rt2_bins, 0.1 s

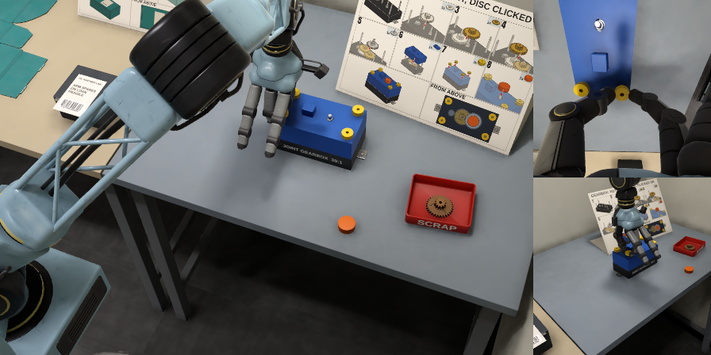R 680 -236 126, 0 0 -100, -100 2 0, 19, tips 0 -22 176, 30 126 156, 0 20 178, -30 126 155. Base. Camera -259 -683 1291, 52 28 -80, 39 -92 -6

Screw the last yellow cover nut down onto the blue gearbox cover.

0 128 128 127 128 128 128 248 128 128 128 128 128 128 128 128 128 128 128 128 128 128 128
